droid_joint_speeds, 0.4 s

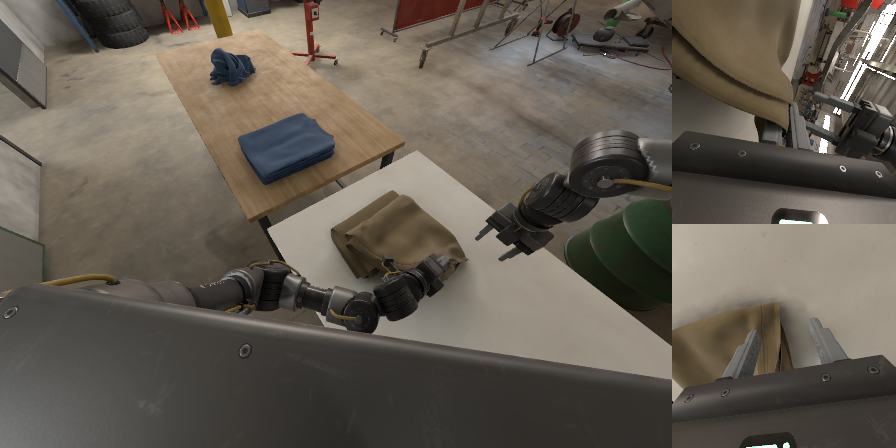R joints 101 54 -119 119 -69 -4 20, 436 -361 129, 2 1 -100, -73 -68 -2, 62. L joints 30 -5 -96 98 42 -50 -72, 386 -239 99, 63 -68 -37, 25 -27 93, 6. Torso joints 798. Base. Head 8 58. Camera 118 9 659, 53 7 -85, 14 -99 0

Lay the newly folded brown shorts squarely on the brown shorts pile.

[-0.23, -0.04, 0.02, -0.01, 0.22, -0.24, 0.00, 0.48, 0.00, 0.00, 0.00, 0.01, 0.01, 0.00, -0.01, 0.94, 0.000, 0.000, 0.000, 0.000, 0.00, 0.00]
